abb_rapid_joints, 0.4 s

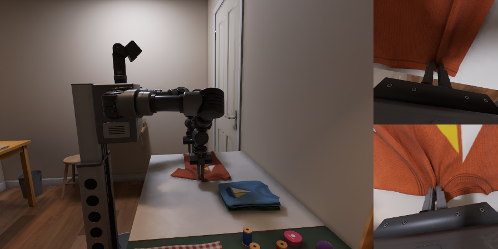R joints 92 19 -117 114 -65 -9 -85, 434 -150 14, 0 0 -100, 100 -5 0, 7. L joints 93 30 -119 115 -64 -8 -101, 444 220 15, 0 0 -100, -100 5 0, 12. Torso joints 717. Base. Camera 240 -1125 468, 13 98 -18, 99 -13 -2
T_ROB_R: MoveAbsJ [92.1,19.3,-117.1,113.7,-64.8,-8.6,-85.1], vmax, fine, tool0;
T_ROB_R: g_MoveTo 6.6;
T_ROB_L: MoveAbsJ [93.1,29.7,-119.0,114.5,-63.9,-8.5,-101.0], vmax, fine, tool0;
T_ROB_L: g_MoveTo 11.8;
Set_torso [716.5];
Set_base [0.0,0.0,0.0];

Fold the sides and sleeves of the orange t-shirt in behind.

T_ROB_R: MoveAbsJ [91.9,19.3,-117.2,112.4,-64.6,-8.3,-86.2], vmax, fine, tool0;
T_ROB_R: g_MoveTo 1.8;
T_ROB_L: MoveAbsJ [92.8,29.5,-119.0,113.1,-63.6,-8.2,-102.2], vmax, fine, tool0;
T_ROB_L: g_MoveTo 3.7;
